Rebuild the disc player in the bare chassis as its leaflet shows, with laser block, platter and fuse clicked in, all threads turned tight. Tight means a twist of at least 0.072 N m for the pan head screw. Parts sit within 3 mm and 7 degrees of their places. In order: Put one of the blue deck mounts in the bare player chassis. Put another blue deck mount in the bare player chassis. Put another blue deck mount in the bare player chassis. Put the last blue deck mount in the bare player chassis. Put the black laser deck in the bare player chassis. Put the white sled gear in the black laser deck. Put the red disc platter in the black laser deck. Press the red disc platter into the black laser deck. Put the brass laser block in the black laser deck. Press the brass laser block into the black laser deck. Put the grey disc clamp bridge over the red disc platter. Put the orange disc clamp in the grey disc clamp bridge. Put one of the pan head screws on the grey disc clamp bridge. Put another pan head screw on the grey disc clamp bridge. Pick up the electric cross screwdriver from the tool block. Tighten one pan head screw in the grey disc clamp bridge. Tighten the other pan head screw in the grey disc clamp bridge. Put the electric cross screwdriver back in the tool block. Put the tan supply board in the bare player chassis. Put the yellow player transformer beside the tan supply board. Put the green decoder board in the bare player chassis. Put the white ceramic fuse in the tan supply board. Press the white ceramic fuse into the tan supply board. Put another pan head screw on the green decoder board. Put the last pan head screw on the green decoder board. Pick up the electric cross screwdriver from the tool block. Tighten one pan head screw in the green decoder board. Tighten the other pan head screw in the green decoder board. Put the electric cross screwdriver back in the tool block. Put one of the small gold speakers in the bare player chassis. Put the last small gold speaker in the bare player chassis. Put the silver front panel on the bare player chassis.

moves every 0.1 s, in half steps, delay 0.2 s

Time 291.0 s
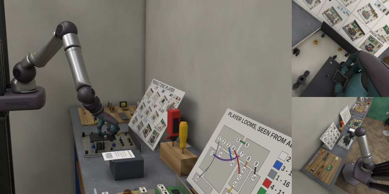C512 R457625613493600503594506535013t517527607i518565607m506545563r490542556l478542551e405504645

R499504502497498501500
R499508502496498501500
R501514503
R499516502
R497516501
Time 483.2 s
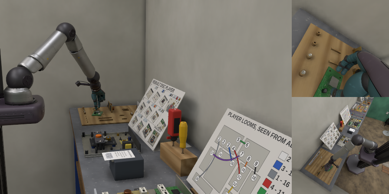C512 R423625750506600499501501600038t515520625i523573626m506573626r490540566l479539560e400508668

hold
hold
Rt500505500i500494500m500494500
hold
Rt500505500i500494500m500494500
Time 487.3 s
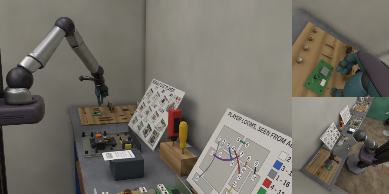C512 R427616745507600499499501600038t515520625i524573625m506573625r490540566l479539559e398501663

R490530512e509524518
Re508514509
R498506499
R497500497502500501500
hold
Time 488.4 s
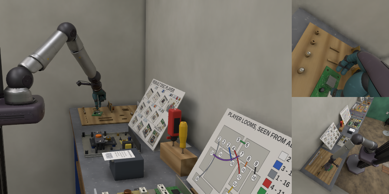C512 R424623749507600500500500600038t515520625i524573625m506573625r490540566l479539559e400506667

R498534499
R497522497
R499510497501502498500
hold
hold
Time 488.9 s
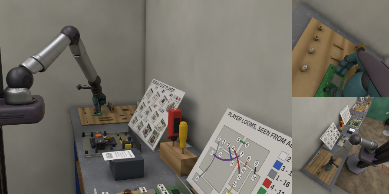C512 R424629749507600500500500600038t515520625i524573625m506573625r490540566l479539559e404510668

R499498497500500500500
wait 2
Rt500504500i500498500m500497500
Rt500506500i500496500m500495500
Rt500506500i500496500m500495500
Rt500505500i500496500m500495500
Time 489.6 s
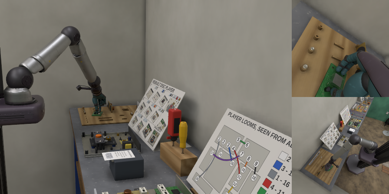C512 R424629749507600500501500600035t515522625i524572625m506572625r490540566l479539559e404510668

Rt500505500i500496500m500495500
Rt500505500i500496500m500495500
Rt500500499i500496500m500494500
Ri500496500m500500499
Ri500495500
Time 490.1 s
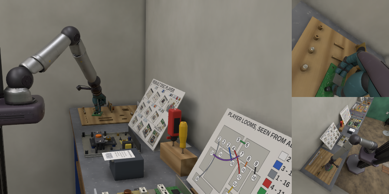C512 R424629749507600500501500600022t515529625i524566625m506565626r490540566l479539559e404510668

Rt499500500i500495500
Rt500504499i500499499m500497499
Rt501511498i499498499m500494499r500501498l500500498
Rt502516496i499496498m499492498r500500497
Ri499494498l501500497
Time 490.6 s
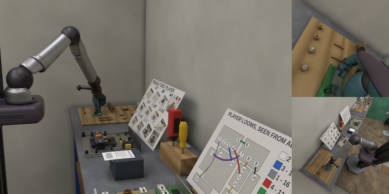C512 R424629749507600500501500600022t515526624i524562625m506563625r490540566l479539559e404510668

Ri499493498m500493497r500500497
Rr500500497l501501497
Rr500500497
hold
Ri499494498m499493498r499500497l500500498
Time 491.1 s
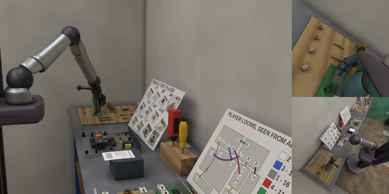C512 R424629749507600500501500600019t515528624i524562625m507562625r491540561l479540555e404510668

R499494497
R499482497
R502468492r500501498l500501498
R512452476500498500500e480466483
R523440453500494500500e490454463
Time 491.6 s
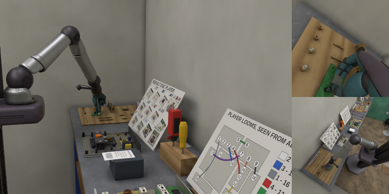C512 R424627749507600500501500600019t515528624i523562625m506562625r490540558l479540552e403509667

R540432418500492500500r500502499l500501499e508442435
R552430388500490500500e521438412
R556436367500490500500e528440398
R556446354500488500500e527446393
R556460348499488502500e525454395
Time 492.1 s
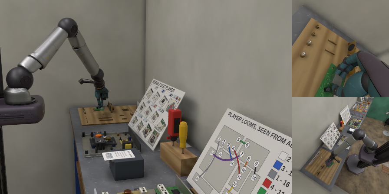C512 R432615733508600500496500600019t515528624i523562625m506562625r490542556l478542551e404497654

R557470344499490502500e521464398
R558480342499490502500e517472405
R558486340500490500500e515478411
R558492340500490500500e515484419
R560496341500490500500e518492424
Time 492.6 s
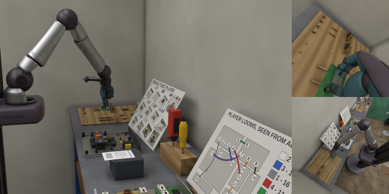C512 R444609702507600501488500599019t515528624i523562625m506562625r490542556l478542550e409490633

R562502341499492502500e520500431
R564508342499492502500e524506436
R564512342499492502500t500513497m500493497e529514440
R565518344500492500500e535520442
R567526347500492500500e541530444
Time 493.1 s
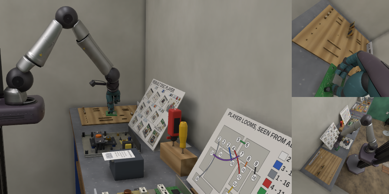C512 R457609671507600502482500598019t515528624i523562625m506562625r490542556l478542550e413489618

R566534355500492500500
R563542373500492500500
R551550397498492499500
R534552433
R517548466
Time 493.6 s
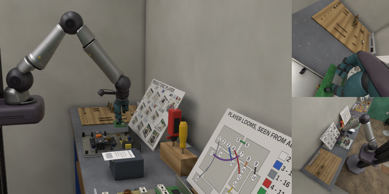C512 R470616643507600502477499597019t515528624i523562625m506562625r490542556l478542550e422497607

R506532487
R501516496500500500500
R498504499
hold
hold
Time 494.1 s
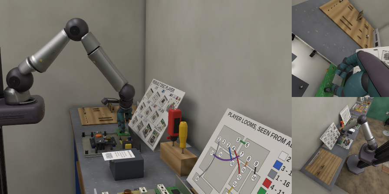C512 R472623639507600502475500597019t515528624i523562625m506562625r490542556l478542550e426502605

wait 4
R499500502499500497500
R501502503499500496500
R501506503499500496500
R499510502
R500514500t500514496i500495499m499492497
R498514499
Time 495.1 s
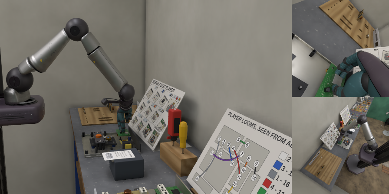C512 R472623639508600501475501597019t515528624i523562625m506562625r490542556l478542550e426502605

R498514499
R498514499
hold
hold
hold
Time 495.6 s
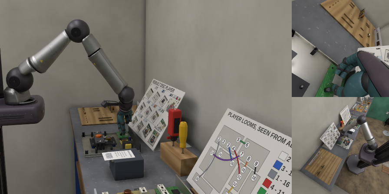C512 R473627639508600501475501597019t515528624i524562625m506562625r490542556l478542550e428504604

R498500499t500511497i499496499m500494497
Rt500504499i500499499m500498499
Rt500499500i500501500m500501500
Rt500497500i500503500m500503500
Rt500495500i500505500m500505500
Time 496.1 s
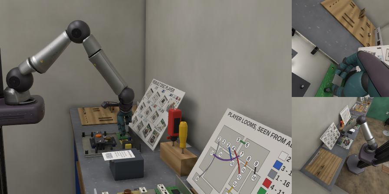C512 R473627639509600501475501597021t515527624i524563625m506563625r490542556l478542550e428504604

Rt500494500i500509500m500508500r500500503l500499503
Rt500498500i500509500r500499503
Ri500508500r500498507l501498506
Rr500499504l500499503
Ri500503501
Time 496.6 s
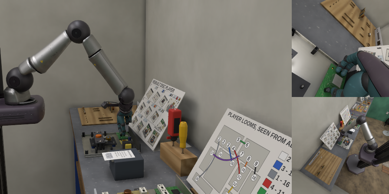C512 R473627639509600501475501597035t515522624i524573625m506571625r490541560l478540554e428504604

R498496499i500501501r500500502l500500502
R498482499i500500501
R499464502i500499500r500500502
R501440517i500497500r500500502l500500502
R503430539i500497500e468462530
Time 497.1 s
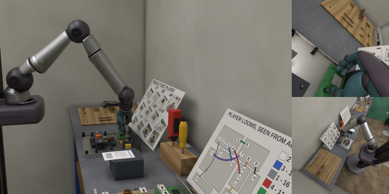C512 R473624639509600501475501597036t515522624i524574626m506572625r490541564l478540558e427503604

R507440578l501500501e477472547
R510460610e489490562
R511480625
R510492621
R508496595
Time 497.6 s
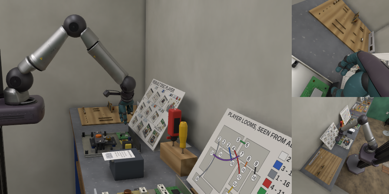C512 R475615657508600501475501597035t515522624i524572626m506572625r490541566l479540559e423498613

R504498568
R502498540
R500498519501500498500
hold
hold
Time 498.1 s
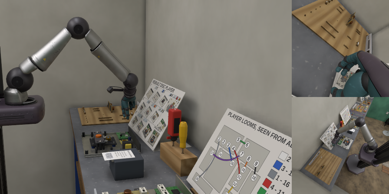C512 R476615669509600501475501597035t515522624i524572626m506572625r490541566l479540559e424500620

hold
hold
hold
R499498497
R499498496
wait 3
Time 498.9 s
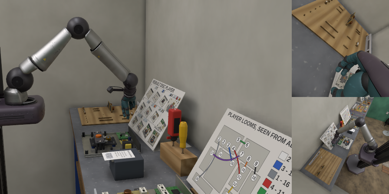C512 R476614668509600501475501597035t515522624i524572626m506572625r490541566l479540559e424500620

hold
Rt500499500i500501500m500499500
Rt500492502i499510502m500492496
Rt500480501i496521501m499478479
Rt500474500i495528499m500474459
Rt500475497i494522496m501483461
Ri495513497
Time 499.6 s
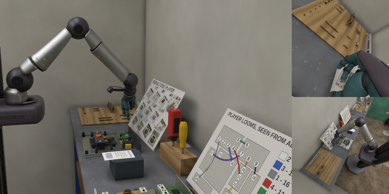C512 R476614668509600501475501597052t515503626i520593627m505548601r490541566l479540559e424500620

Rm500500489
Rm500500495
Rm500500497
hold
hold
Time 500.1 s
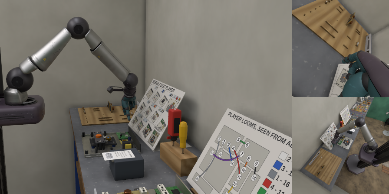C512 R476614668509600501475501597072t515488623i515606624m506543575r490541566l479540559e424500620

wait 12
R493498517t500515502i499484502
R488496538t500517502i499482502
R482492578501500498500i500486501
R480486611501500496500t500509500i500489500
R479482640502500494500t500509500i500489500e486506571
R481480655502498494500t500510500i500489500e485512581
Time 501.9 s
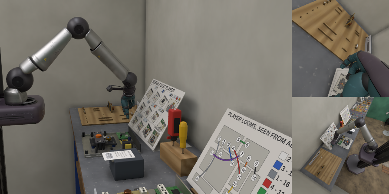C512 R474614678510600501475501597044t515506625i515586626m506543575r490541566l479540559e423500624

R487480663502498492500t500509500i500495500e485520589
R492482665502498492500t500499499i500497499e488530591
R501488666504500493500t501503499i501492499m500500498r500500499l500500499e492544594
R507496664504500493500t500499500i500499500m500501500r500500501l500499500
R516514658505500491500t500506500i500496500m500500499r499500500
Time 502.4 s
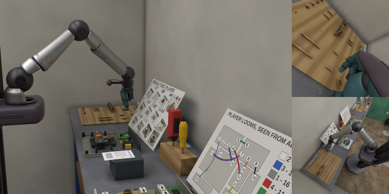C512 R472610711514599502474501597029t515514624i515574625m506543574r490541565l479540559e420505642

R522530645503500490500t500503500i500503500m500500501r500500501l500500501
R526544619503500490500i500502500
R525552587502498492500
R520550550
R511544524503500497500
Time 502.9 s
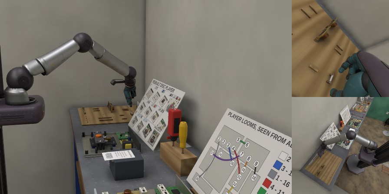C512 R477616740519598504474501597026t515519624i515575625m506543574r490541566l479539560e421522659

R504528508
hold
hold
hold
hold
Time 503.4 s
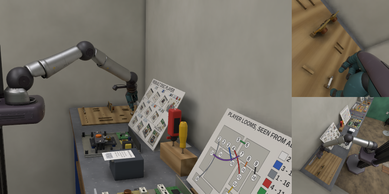C512 R479622743520598505474500597026t515518624i515575625m506543574r490541566l479539560e423528661

R502514494
R502530492501498498500
R502540492
R500538494
R499524496
hold
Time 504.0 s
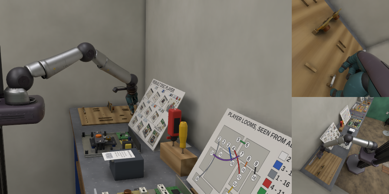C512 R479627742520598505473500596026t515518624i515575625m506543574r490541566l479539560e424531661

hold
hold
hold
Rt500505500i500496500
hold
Ri500496500
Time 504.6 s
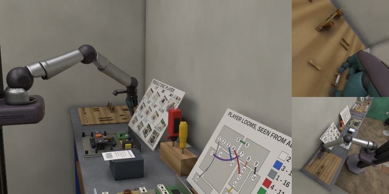C512 R479629742521598505473500596024t515519624i515574625m506543574r490541566l479539560e425532661

Rt500504500i500496500
Rt500504500i500496500
Rt500504500i500496500
Rt500501500i500498500
Rt500506498i500493498m500500498r500500498l500500498
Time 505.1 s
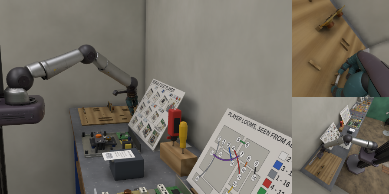C512 R479629742521598505473500596017t515525625i515569626m506543574r490541566l479539560e425532661

Rt500511497i501489497m500500497r500500497
Rt501512497i502488497m500500497l501500497
Rt501513497i502488497m500500497r500500497
Rt501512497m500500497r500500497l501501497
Rm500500497
Rm500500497r500500497l500500498
Rm500500497l500500498
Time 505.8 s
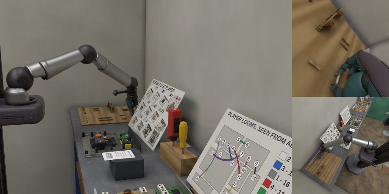C512 R479629742521598505473500596015t515526624i516568625m506543569r491541561l479540555e425532661

Rm500500497r499500497l500500498
R499494497
R497478495i501488497m500501498r500501498l500501498
R493460487
R481442461
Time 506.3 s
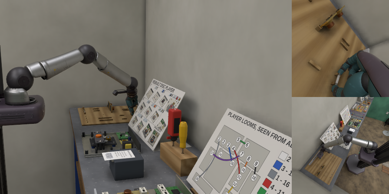C512 R479629742521598505473500596015t515526624i516568625m506543565r490540558l479540553e425532661

R470432428502502501500m500501499r499501499l500501499e486402452
R468432387
R473440358
R483452340500502500500
R492462332
